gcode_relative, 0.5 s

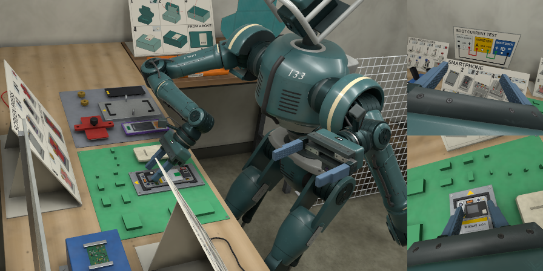R 455 -115 33, 65 -14 -74, -21 -98 0, 51. L 432 383 356, 99 -3 -11, -4 -99 -13, 110. Base. Camera 1058 868 862, -53 -67 -51, -82 57 10

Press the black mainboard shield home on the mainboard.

T1 G91 G1 X4.0 Y-0.9 Z0.7
